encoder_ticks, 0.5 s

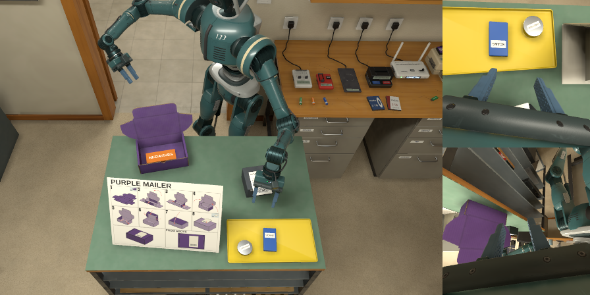R joints 51 67 -58 96 123 -76 78, 421 -242 1030, -11 74 -66, -88 -38 -28, 40. L joints 1 45 37 93 37 -91 8, 390 639 1001, 40 25 -88, 56 -83 2, 67. Torso joints 487. Base. Camera 971 1011 2269, -40 -43 -81, -76 65 2
2632,2806,1394,3139,3450,1184,2936,40,2060,2563,2471,3110,2464,1013,2138,67,487,0,0,2048

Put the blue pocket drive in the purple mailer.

2631,2807,1394,3140,3451,1184,2935,40,2159,2586,2401,2894,2386,1130,2182,72,487,0,0,2048
